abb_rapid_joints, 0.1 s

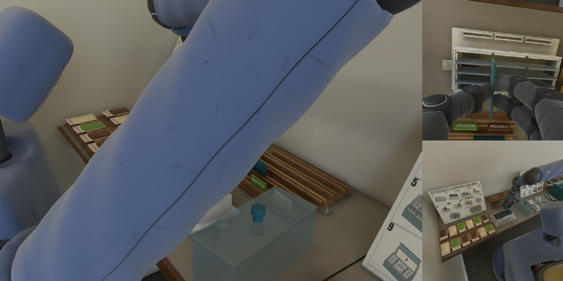R joints 142 14 -91 124 -60 46 104, 398 136 113, -3 7 -100, -35 93 8, 0, tips 0 -11 176, 15 9 177, -15 10 177. Torso joints 279. Base. Camera 234 -607 518, 23 87 -44, 97 -25 -1
MoveAbsJ [141.8,14.3,-90.7,124.4,-59.8,46.3,104.3], vmax, fine, tool0;
g_MoveTo 0.0;
Set_thumb [0.0,-10.7,175.8];
Set_index [15.2,9.5,177.5];
Set_middle [-15.2,9.6,177.4];
Set_torso [278.9];
Set_base [0.0,0.0,0.0];

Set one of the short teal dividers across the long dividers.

MoveAbsJ [141.4,14.4,-90.1,124.8,-59.8,46.3,106.9], vmax, fine, tool0;
Set_thumb [0.0,1.6,169.9];
Set_index [15.2,0.2,173.4];
Set_middle [-15.2,0.2,173.3];
